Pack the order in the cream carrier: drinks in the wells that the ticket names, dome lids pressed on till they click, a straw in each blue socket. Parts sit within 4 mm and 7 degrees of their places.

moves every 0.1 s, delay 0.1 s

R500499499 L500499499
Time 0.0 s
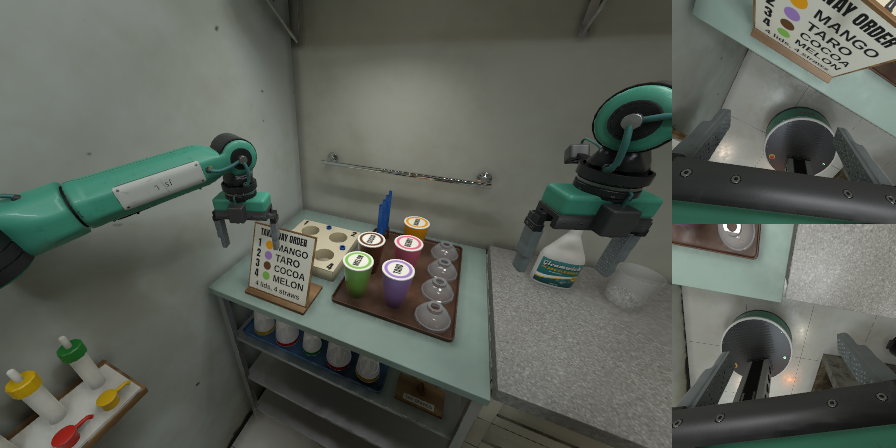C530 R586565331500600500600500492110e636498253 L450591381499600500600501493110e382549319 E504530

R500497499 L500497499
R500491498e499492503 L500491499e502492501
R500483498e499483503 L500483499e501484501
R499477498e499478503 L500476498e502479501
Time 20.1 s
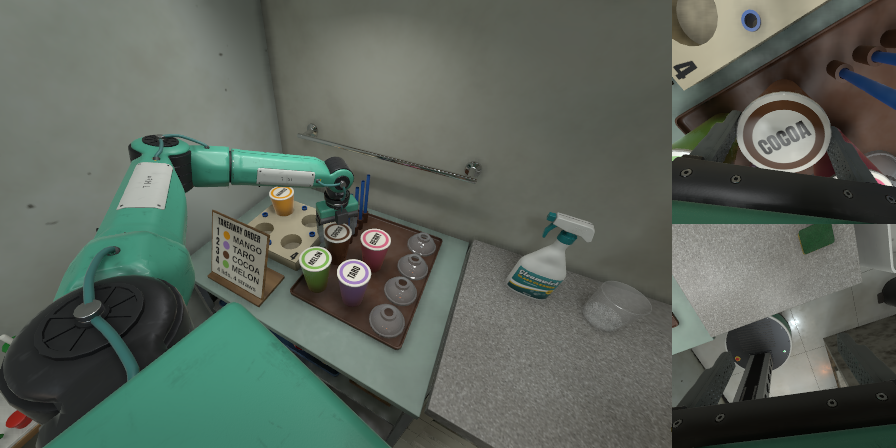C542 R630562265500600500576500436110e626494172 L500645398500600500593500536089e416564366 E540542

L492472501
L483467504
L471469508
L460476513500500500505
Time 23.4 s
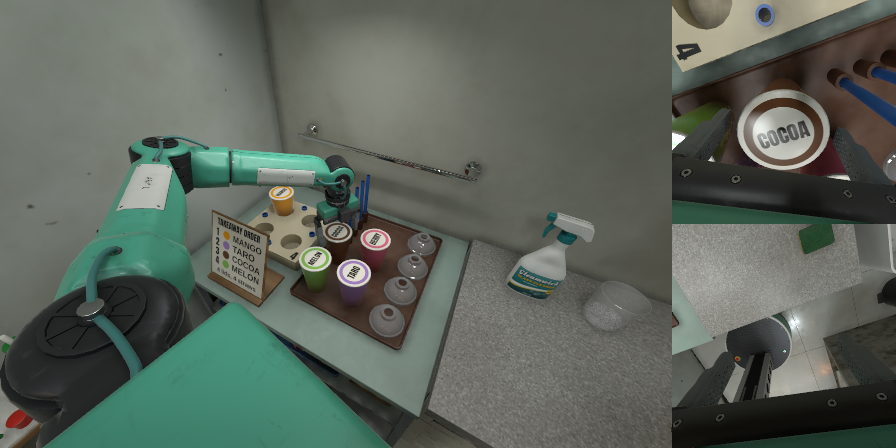C542 R630562265500600500576500436110e626494172 L500645398500600500586500551110e416566365 E540542

hold
L500498499500500500474
hold
hold
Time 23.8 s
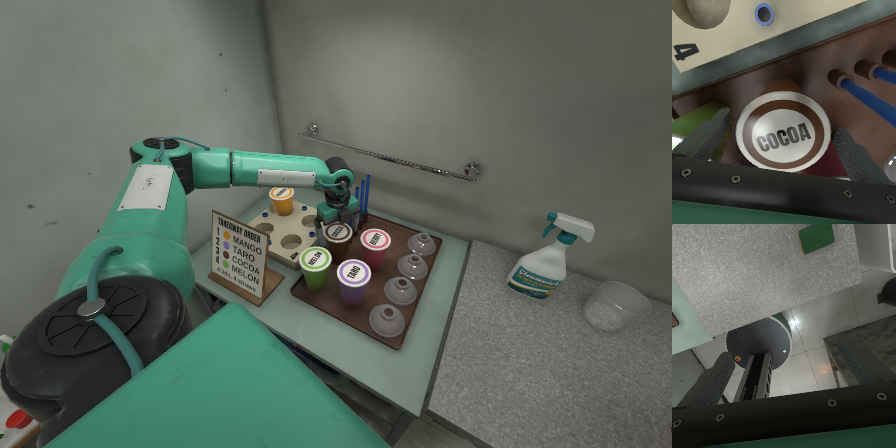C542 R630562265500600500576500436110e626494172 L501645398500600500586500551093e417566365 E540542

hold
hold
L500499499500500500495
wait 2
L499491499
L498482499
L493473502
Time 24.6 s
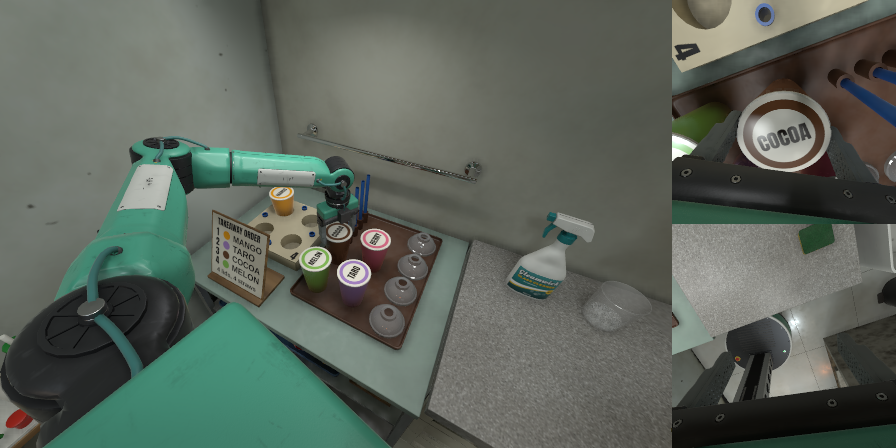C542 R630562265500600500576500436110e626494172 L500643398500600500586500551088e416565365 E540542

L484468504
L471467508
L461470512
L454478515
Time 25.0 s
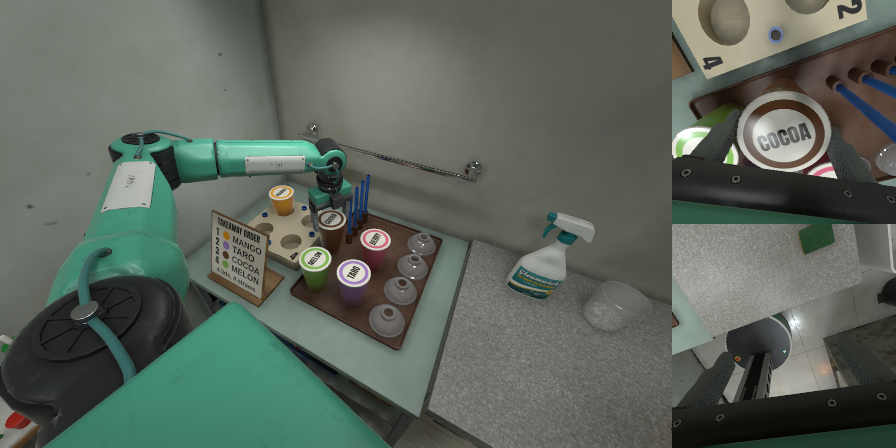C542 R630562264500600500576500436110e625494172 L491630401500600500586500551088e406561361 E540542

L452484517
L450490518
L451493518
L450494517
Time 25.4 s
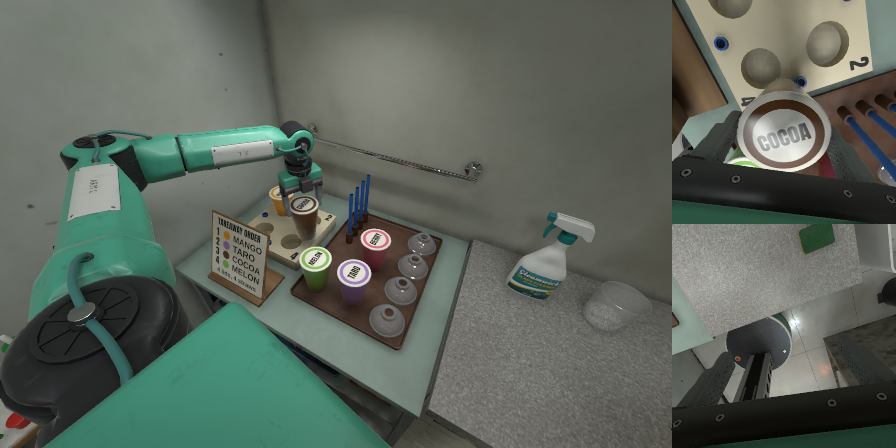C542 R630562265500600500576500436110e626494172 L470625409500600500586500551088e394560353 E540542

L450495517
L451497517
L453498517501500500500
L459499514
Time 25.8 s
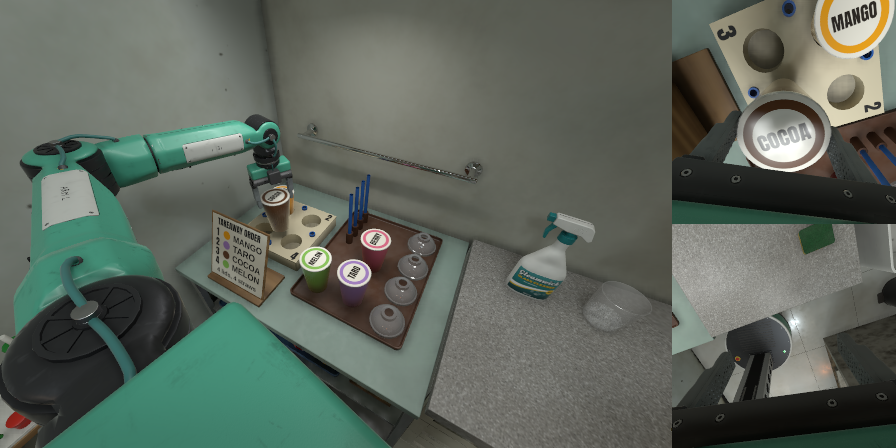C542 R630561265500600500576500436110e626494172 L448625418500600500586500551088e387559346 E540542

L468502510
L482505505
L492507501
L498504499
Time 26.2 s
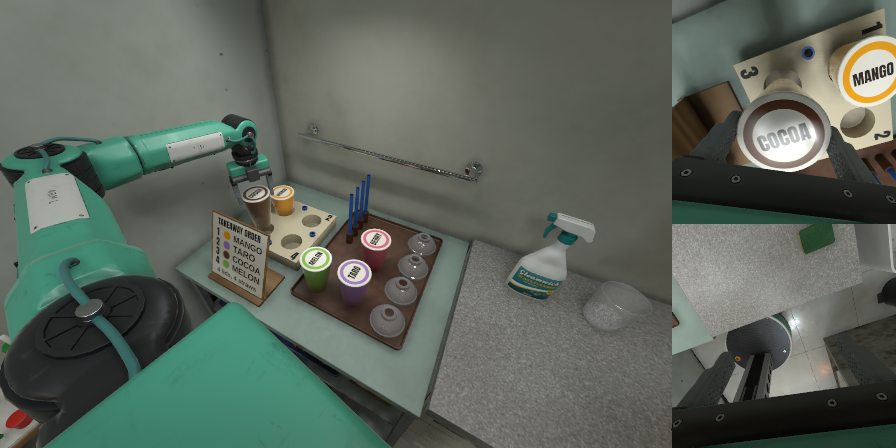C542 R630561265500600500576500436110e626494172 L436628422501600500586499551088e385559344 E540542

hold
hold
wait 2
L501496498
L501495498
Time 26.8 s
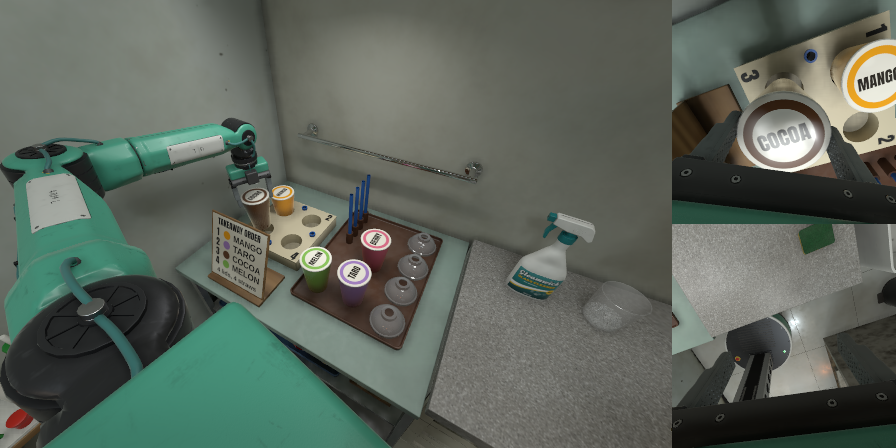C542 R630562265500600500576500436110e626494172 L436629422500600500586500551088e385559344 E540542

hold
hold
hold
L500503498
L500511499
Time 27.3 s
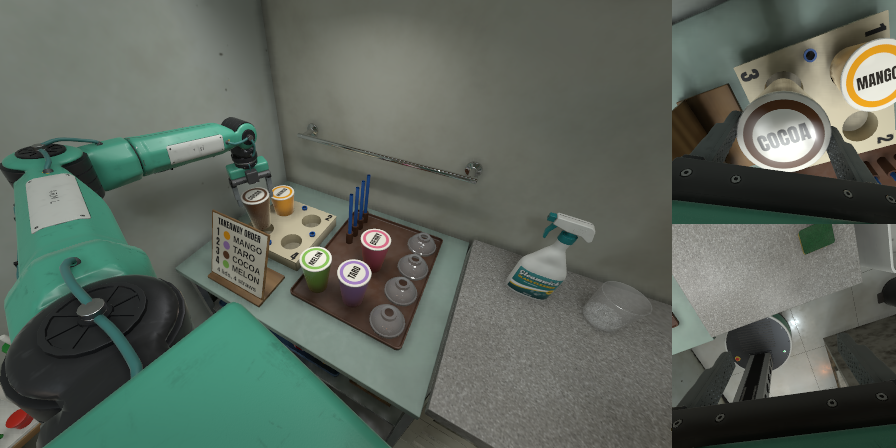C542 R630562265500600500576500436110e626494172 L436629422500600500586499551088e385559345 E540542

L500519499
L500524499
L501523499
L501518498
